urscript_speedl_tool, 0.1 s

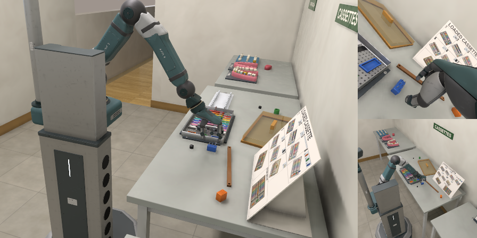R 181 582 1128, 6 100 -2, 96 -6 -27, 32, tips 15 15 124, 15 79 126, 6 44 74. Base. Camera 656, 3 41 91, 100 -7 0

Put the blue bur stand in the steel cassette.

speedl(in_tool([0.000, 0.000, 0.000, 0.00, 0.00, 0.00]), a=5)
rq_move(172)
set_thumb([0.000, 0.000, 0.000])
set_index([0.000, 0.000, 0.000])
set_middle([0.000, 0.000, 0.000])
set_base([0.061, 0.000, -0.02])
